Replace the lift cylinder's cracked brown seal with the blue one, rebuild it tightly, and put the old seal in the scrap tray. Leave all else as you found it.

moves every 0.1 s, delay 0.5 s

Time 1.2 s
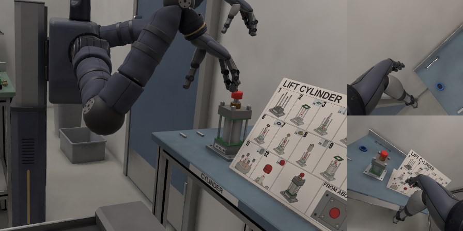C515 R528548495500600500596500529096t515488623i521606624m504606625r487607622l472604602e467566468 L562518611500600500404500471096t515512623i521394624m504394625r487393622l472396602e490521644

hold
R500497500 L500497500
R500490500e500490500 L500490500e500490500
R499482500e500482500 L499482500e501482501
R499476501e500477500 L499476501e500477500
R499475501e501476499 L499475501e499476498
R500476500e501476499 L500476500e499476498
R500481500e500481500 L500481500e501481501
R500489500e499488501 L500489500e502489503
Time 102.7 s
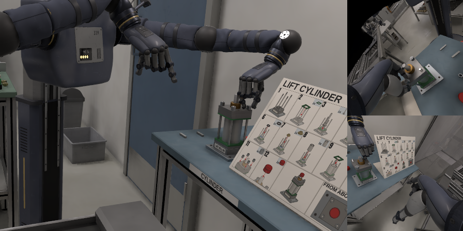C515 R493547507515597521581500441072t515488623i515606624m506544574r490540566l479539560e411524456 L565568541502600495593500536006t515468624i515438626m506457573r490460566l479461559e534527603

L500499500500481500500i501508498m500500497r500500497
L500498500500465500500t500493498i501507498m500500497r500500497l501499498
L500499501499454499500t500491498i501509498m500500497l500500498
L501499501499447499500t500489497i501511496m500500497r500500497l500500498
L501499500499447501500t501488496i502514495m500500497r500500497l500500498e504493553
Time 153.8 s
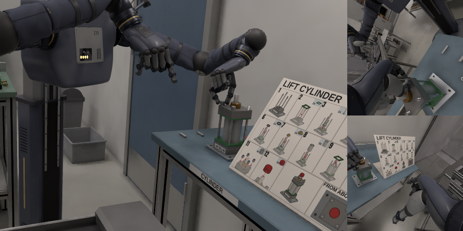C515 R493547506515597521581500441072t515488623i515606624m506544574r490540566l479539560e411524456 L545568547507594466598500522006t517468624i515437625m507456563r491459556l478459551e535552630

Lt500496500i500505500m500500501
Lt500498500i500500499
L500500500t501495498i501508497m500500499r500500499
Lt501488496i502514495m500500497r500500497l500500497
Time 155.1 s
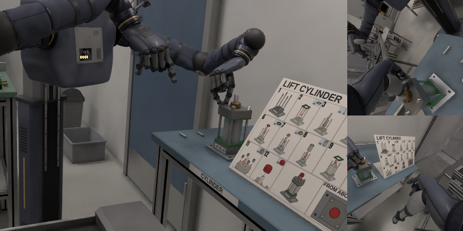C515 R493547506515597521581500441072t515488623i515606624m506544574r490540566l479539560e411524456 L545568548514594469591500542000t515464624i516442625m506456570r490460561l479460555e534554637

L501500498500446500500e501504474
L502501497500444499500
L503500498500443499500t501486495i503518493m500499498r499499499l500499499
L502500499500459499500
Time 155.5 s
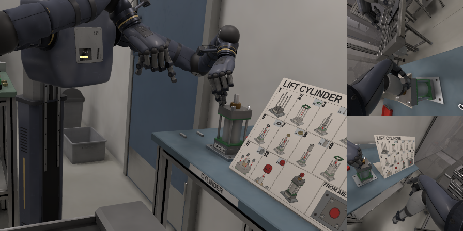C515 R493546507515597521581500441072t515488623i515606624m506544574r490540566l479539560e411524456 L545568547530594485544499590000t515464624i516442626m506456567r490460559l479460553e532556644

L501500500501482499500
L501500502
L501500502500500500500
Lt500486495i502515494r500499499
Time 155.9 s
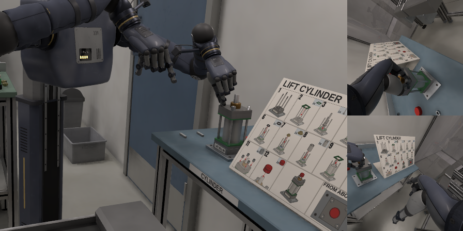C515 R493547506515597521581500441072t515488623i515606624m506544574r490540566l479539560e411524456 L545568547531594512465500594000t516464624i516442626m506456564r490459557l478459551e532558635

L500500502500509500500t500494498i501507498
L500499503500520500500t500501500i500499500r500501500
L500497504500533500500t500502500i500498500r500501501
L500497504501544500500t499503500i500498500
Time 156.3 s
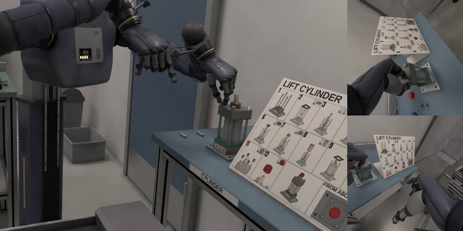C515 R493547506515597521581500441072t515488623i515606624m506544574r490540566l479539560e411524456 L545568547526594523433500574001t516464624i516442626m506455563r490458556l478458551e532558625

L499497504500550501500t499503500i500498500
L499498503499552501500
L499498502499552500500t500501500i500500499
L500499502499551500500i500501499
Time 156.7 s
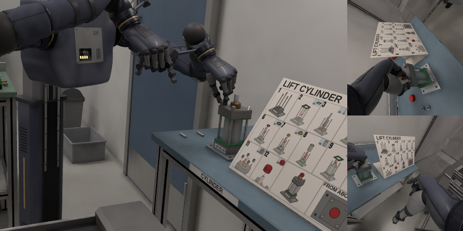C515 R493547506515597521581500441072t515488623i515606624m506544574r490540566l479539560e411524456 L545568547528594519443501582002t517465624i516441626m506455563r490458556l478458551e532558629

L501500502499551501500
L502500501499551501500
L502501501499550501500
L502503501499549501500
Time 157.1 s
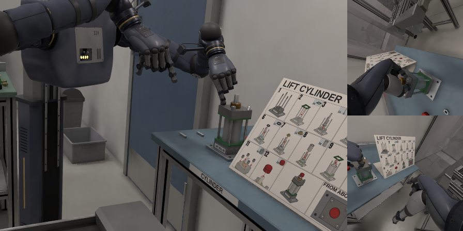C515 R493546507515597521581500441072t515488623i515606624m506544574r490540566l479539560e411524456 L545567548534594498509499600008t516468624i516436626m506455563r490458557l478458551e532556643

L501502500500535501500i499500500m500500502r500500502l500501501
L500500499500515500500t499501500m500501505l500502504
Lm500503506r500501506l501503504
L500500501500500500500m500500505r500501504l501501505
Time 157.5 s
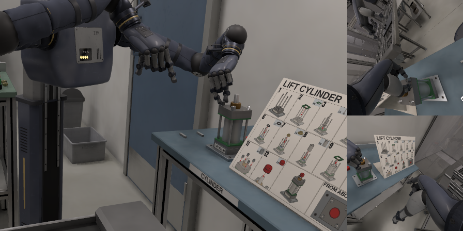C515 R493546507515597521581500441072t515488623i515606624m506544574r490540566l479539560e411524456 L545567548523594475575499566008t516469624i516436626m506455563r490458557l478458551e533555640

L500500500m500499504
Li500502500m500499506r500500505l500500504
Lt499496500i500505500
Li500505500r500500503
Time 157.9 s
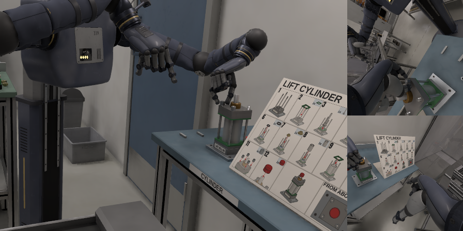C515 R493547506515597521581500441072t515488623i515606624m506544574r490540566l479539560e411524456 L545568548507594466598500521008t516469624i515436625m506456566r490458558l478460553e535552629

Li501506500
Lt500497501i500501500
Lt501500500i500503499
Lt501494498i501509497m500500499r500500499
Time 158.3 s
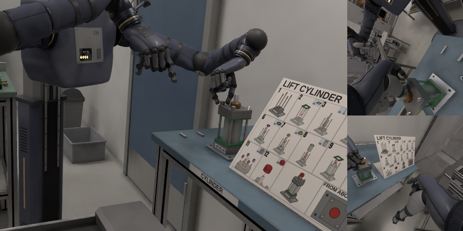C515 R493547507515597521581500441072t515488623i515606624m506544574r490540566l479539560e411524456 L545568548507594466598500521008t515469624i515437626m506456572r490460564l478461558e535552629

Lt502488495i503515494m500500497r500500497l501500497
Lt501484494i503518493
L500500500500486500500m500500497r500500497
L499500500500467500500m500500497r500500497l501499498
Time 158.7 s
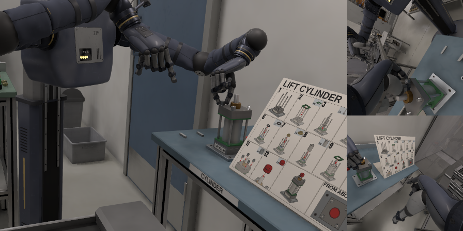C515 R493546507515597521581500441072t515488623i515606624m506544574r490540566l479539560e411524456 L545568548507594466598500521003t515466625i516440626m506456574r490460566l478461559e535552629

L498499500500454500500m500500497l501499498
L499499499500448500500t502485495m500500497r500500497l501499498
L499500498500446500500m500500497l500500498
L499500498500446500500m500500497r500499497l500500498e496506511
L500500498499446500500
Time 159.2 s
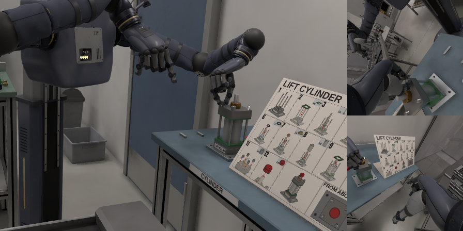C515 R493547506515597521581500441072t515488623i515606624m506544574r490540566l479539560e411524456 L545568547512594468594500535001t515465624i516442625m506456571r490460563l479461556e534553631

L501500498499445499500m500500497r500499498l500499498
L501500498500444499500
L502500498500443500500m500500497r500499498
L502499499500451500500
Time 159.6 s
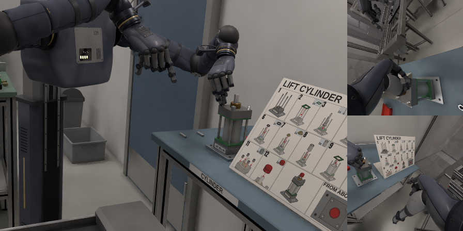C515 R493546506515597521581500441072t515488623i515606624m506544574r490540566l479539560e411524456 L545568547532594490533499594001t515464624i516442625m507455567r490459559l479460553e532556644

L501499500500473499500
hold
hold
hold
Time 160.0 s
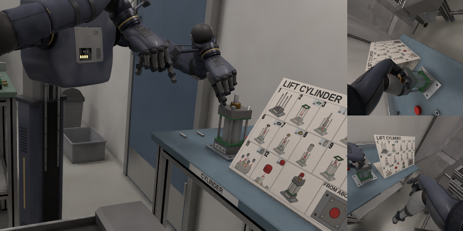C515 R493547506515597521581500441072t515488623i515606624m506544574r490540566l479539560e411524456 L545568547529594516453500588001t516464624i516442625m507455564r490458557l479459551e532558632

L500499502500512500500t500491497i502511496
L500498503500525500500t500499500i500502500
L500497504500538500500t500501500i500499500
L499496504500547500500t499503500i500498500
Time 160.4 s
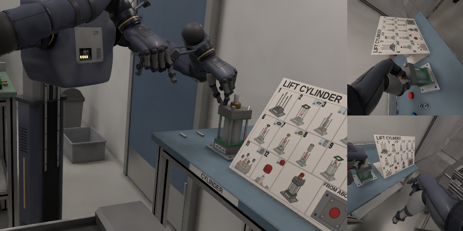C515 R493547506515597521581500441072t515488623i515606624m506544574r490540566l479539560e411524456 L545568547525594522433501574001t516464624i516442625m507455563r490458556l478459551e532558625

L499497504500550500500t499503500i500497499
L499498503499551501500i500499499
L499498502499551501500
L501498502499551501500e500501499
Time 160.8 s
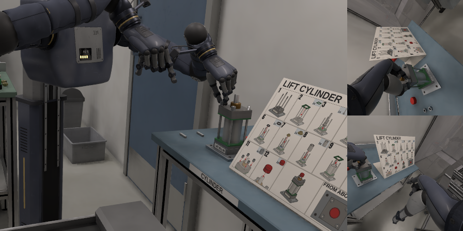C515 R493547506515597521581500441072t515488623i515606624m506544574r490540566l479539560e411524456 L545568547530594516453500588002t517465624i516441626m507455562r490458556l478459551e532558630

L502500502499551501500
L502502501499551501500
L502502501499550500500
L502502501499547500500
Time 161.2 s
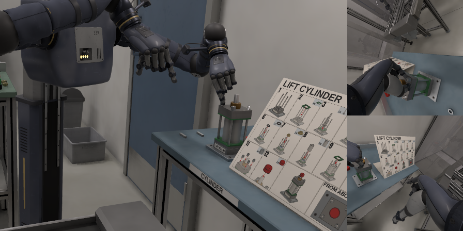C515 R493546507515597521581500441072t515488623i515606624m506544574r490540566l479539560e411524456 L545567548533594493524499597007t516468624i515437625m507455562r490458556l478459551e532556643

L501501500499530501500i499500500m500500501r500500501l500500501
Lt499501500m500503504r500500503l500500503
Li500499500m500501507r500501503l500501503
Lm500500505r500502507l501502506
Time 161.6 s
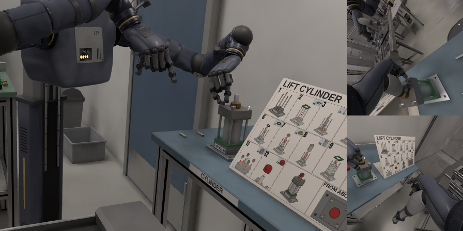C515 R493547507515597521581500441072t515488623i515606624m506544574r490540566l479539560e411524456 L545568548519594472584499554007t516468624i515437625m507455562r490458556l478459551e533555639

Lt499497500i500504500m499499508r500502507l501502506
hold
Lt500496500i501505500l500500502
Lt500497500i501505500
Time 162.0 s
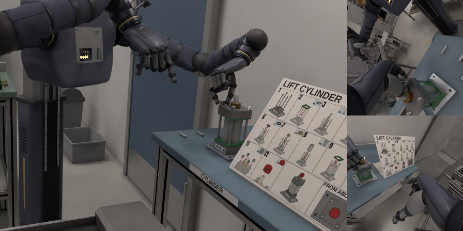C515 R493547506515597521581500441072t515488623i515606624m506544574r490540566l479539560e411524456 L545568548506594466598501521007t516469624i515437625m507457565r490458558l478459553e534553629

Lt500499500i500501500
Lt501495499i501506498
Lt502489496i502512495m501500497r500500498l500500498
Lt502484494i503517493r500500497l501500497
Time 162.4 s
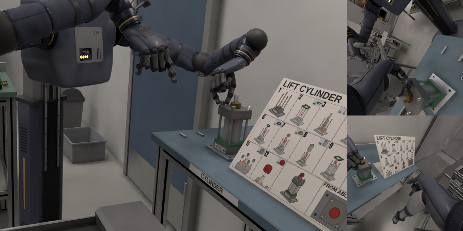C515 R493547507515597521581500441072t515488623i515606624m506544574r490540566l479539560e411524456 L545568548507594466598501521004t515467624i515439626m506457573r490460565l479461559e534553629

L500500500500497500500m500500497
L499500500501481500500t501485495i502516494m500500497r500500497l501499497
L498500500501463499500m500500497r500500497
L498500500500451499500m500500497l500500498
L499500499499447500500t502485495m500500497r500500497l500500498
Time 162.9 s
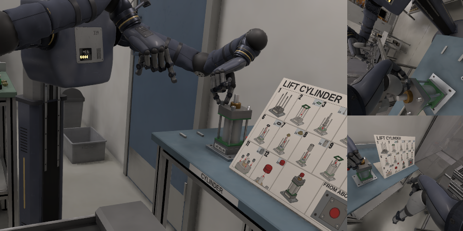C515 R493547506515597521581500441072t515488623i515606624m506544574r490540566l479539560e411524456 L545568547507594466598501521000t515465624i516442625m507457572r490460564l479461558e534553629

L499500498499446500500
L500500498500447500500m500500497r500499497l500499498e497505507
L500500497500446500500
L501500497499445500500m500500497l500499498
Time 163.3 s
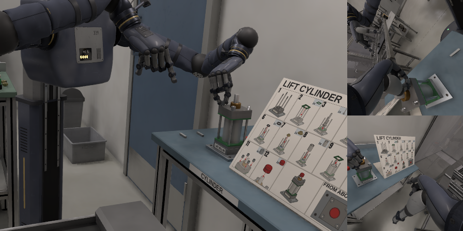C515 R493546507515597521581500441072t515488623i515606624m506544574r490540566l479539560e411524456 L545568548522594475577499564000t515464624i516442625m507456568r491460561l479460555e533556639

L502500498499444499500m500499498r499499499
L503500498500443499500
L502500499500457500500
L502499500500480500500t500486495m500499499r500498499l500499499
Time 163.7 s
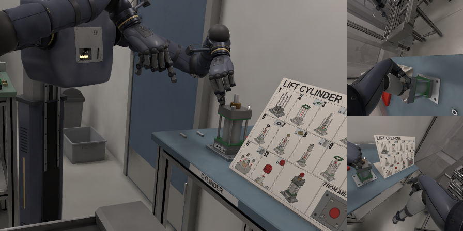C515 R493546506515597521581500441072t515488623i515606624m506544574r490540566l479539560e411524456 L545568547533594495518499598000t515464624i516441625m507456566r491460558l479460553e532557644

hold
L501500502
Lt500486495i503516494
L500499502500508499500t500493498i501508498
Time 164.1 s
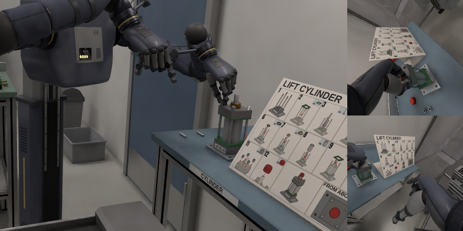C515 R493547506515597521581500441072t515488623i515606624m506544574r490540566l479539560e411524456 L545568547526594521436500577000t516464624i516442625m507455563r490459557l479459551e532558626

L500498503500519499500t500501500i500499500
L500497503500532500500t500502500i500499500
L500496504500543501500t499503500i500498500
L499497504500550501500t499503500i499498500
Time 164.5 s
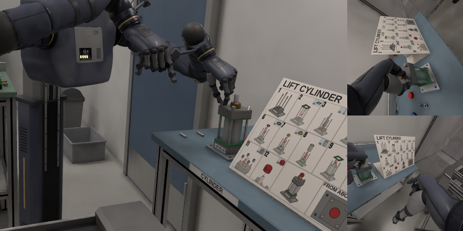C515 R493547506515597521581500441072t515488623i515606624m506544574r490540566l479539560e411524456 L545568547525594522433500574001t516464624i516442625m507455562r490457556l478458550e532558624

L499498503500551500500
L499499502499551500500i500500499
L500499502499551501500i500501499
L502500502498551501500i500501499
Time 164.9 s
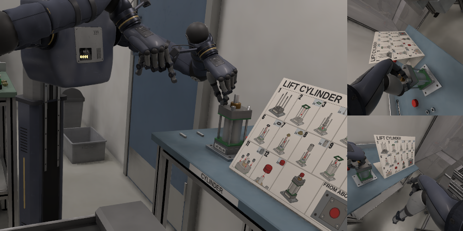C515 R493546507515597521581500441072t515488623i515606624m506544574r490540566l479539560e411524456 L545567547532594513462500592004t517466624i516439626m507455562r490457556l478458550e532558632

L502500502498551501500
L502502501499551501500
L502502500500550500500
L501502500500537500500
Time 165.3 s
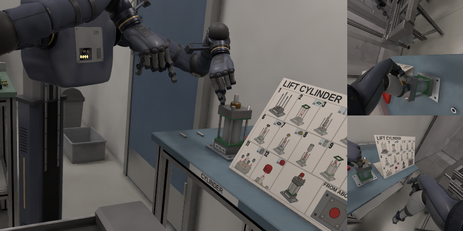C515 R493546507515597521581500441072t515488623i515606624m506544574r490540566l479539560e411524456 L545567548533594490535498594008t516468624i515437626m507455562r490457556l478458550e532556644

L500500499500517501500m500502503r500501502l500500503
Lt499501500i500499500m500503505r500502506l500501503
Lm500501505r500501505l501502506
L500500501500500500500m499500509r500501508l501502507
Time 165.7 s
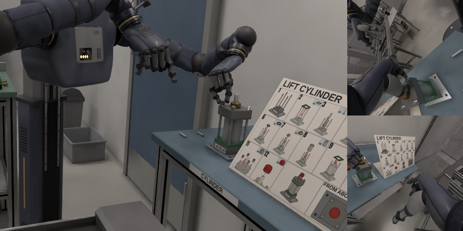C515 R493547507515597521581500441072t515488623i515606624m506544574r490540566l479539560e411524456 L545568548513594468594499535008t516469624i515437625m507455562r490457556l478458550e534553633

Lt499496500i500503500
Lt500496500r500501504
Lt500496500
Lt500496500i500504500
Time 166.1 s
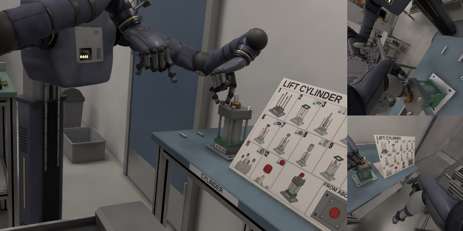C515 R493546507515597521581500441072t515488623i515606624m506544574r490540566l479539560e411524456 L545568548507594466598500521007t516469624i515437625m507457566r490459560l478459553e534552629

Lt500501500
Li500504500
Lt501495499i501503499
Lt501488497i501509497m500500498r500500497l500500498
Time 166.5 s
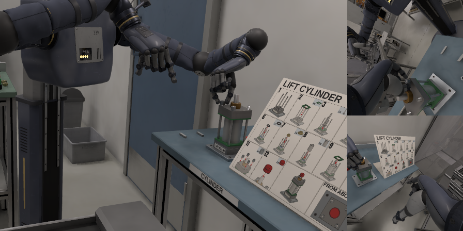C515 R493547507515597521581500441072t515488623i515606624m506544574r490540566l479539560e411524456 L545568548507594466598500521004t515466624i515439625m506457574r490460566l479461560e534552629

Lt502482494i503515494m500500497
Lr500500497l501500497
L499500500500488500500t502484494i503516494m500500497r500500497
L498500499500469499500m500500497r500500497l501500498
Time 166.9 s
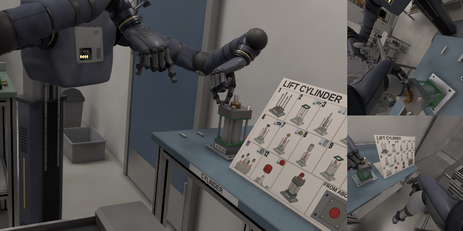C515 R493546507515597521581500441072t515488623i515606624m506544574r490540566l479539560e411524456 L545568548507594466598501521003t515467624i516441626m506457574r490460566l479461560e534552629

L498500500500455499500m500500497r500500497l500500498
L498500499500448500500m500500497r500500497l500500498
L498500498500446500500
L499500498499447500500m500500497r500499497l500499498e495510511
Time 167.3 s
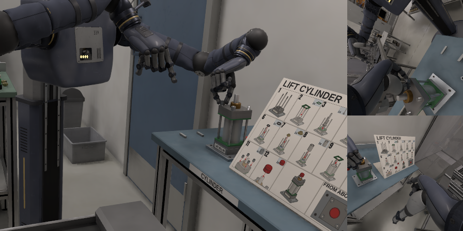C515 R493547506515597521581500441072t515488623i515606624m506544574r490540566l479539560e411524456 L545568547509594467596500528000t515464624i517442625m506457571r490460563l479460557e534553630

L500501497499447500500
L501501497500446500500m500500497l500499498
L501500497500445500500
L502500497500443500500m500499498r499499499l500499499
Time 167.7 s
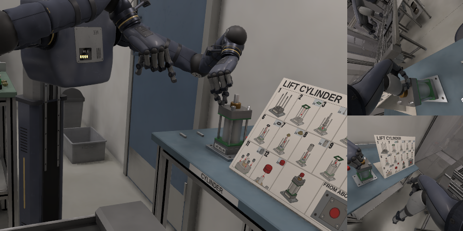C515 R493546507515597521581500441072t515488623i515606624m506544574r490540566l479539560e411524456 L545568547527594480561499579000t515464624i517441625m506456567r490460560l479460554e533556641

L503500498500449499500
L502500500500470499500
Lr500498499l500500499
hold
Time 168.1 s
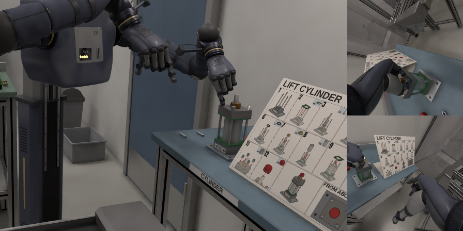C515 R493546507515597521581500441072t515488623i515606624m506544574r490540566l479539560e411524456 L545568547532594509475500597000t515463624i517441625m506456564r491459557l479459552e532559637

hold
L501499502500512500500t501490497i501510497
L500498502500525500500t500498499i500502499r500501500
L500497504500538500500t499501500i500499500
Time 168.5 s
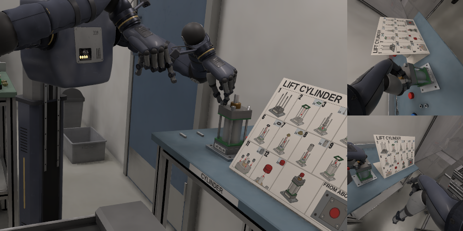C515 R493547506515597521581500441072t515488623i515606624m506544574r490540566l479539560e411524456 L545568547525594522433500574000t515464624i517441625m506455563r490458556l478458551e532559624

L500497504500547500500t499502500i500498500
L500497503500550500500t499503500i500498500l500500501
L499498503499551500500
L500498503499551501500
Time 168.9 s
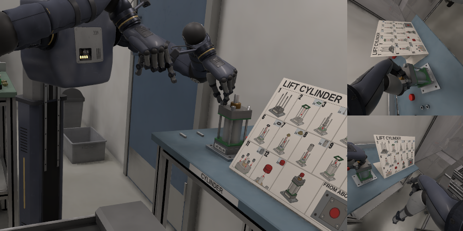C515 R493547506515597521581500441072t515488623i515606624m506544574r490540566l479539560e411524456 L545568547528594520442500581001t517464624i517441625m506455563r490457556l478459551e532559626

L501498502499551501500i500501499
L502499501498551501500
L502501501498551501500
L502502501499551501500
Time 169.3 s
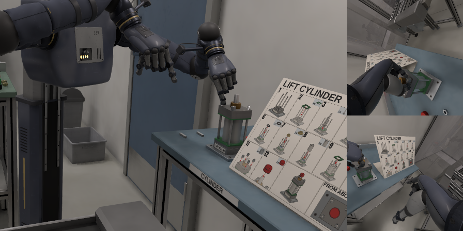C515 R493546507515597521581500441072t515488623i515606624m506544574r490540566l479539560e411524456 L545567548534594496515498599006t516467624i516437626m506455563r490458556l478459551e532557643

L502502501499547500500
L501501500499529500500t500501500m500500502r500501502l501500501
L500500500500510500500t499502500i499499500m500501505r500503503l500500503
Lm500501504r500501506l501502505
